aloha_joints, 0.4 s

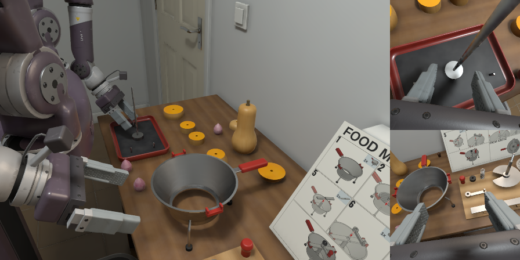R joints 124 7 47 139 65 51 -10, 166 -313 234, 84 -2 -55, -5 -100 -5, 94. L joints 45 3 88 101 118 41 -17, 273 219 73, 50 -32 -80, -51 -86 2, 58. Torso joints 762. Base. Camera 138 -673 574, 33 78 -52, 92 -39 0
[0.781, 0.061, 1.534, 1.765, 2.053, 0.711, -0.293, 0.62, 2.162, 0.117, 0.818, 2.418, 1.140, 0.889, -0.175, 1.00, 0.762, 0.000, 0.000, 0.000]

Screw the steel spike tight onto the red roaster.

[0.842, 0.364, 1.487, 1.611, 1.960, 0.879, -0.429, 0.62, 2.160, 0.127, 0.807, 2.425, 1.147, 0.887, -0.184, 1.00, 0.761, 0.000, 0.000, 0.000]
